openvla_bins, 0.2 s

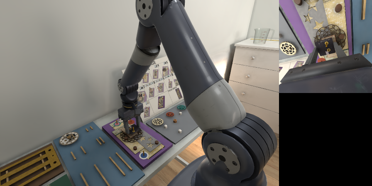R -31 165 758, 7 89 46, -76 34 -54, 55. Base. Camera 537, -7 -89 -46

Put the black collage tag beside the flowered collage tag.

128 131 130 128 128 128 106 128 128 128
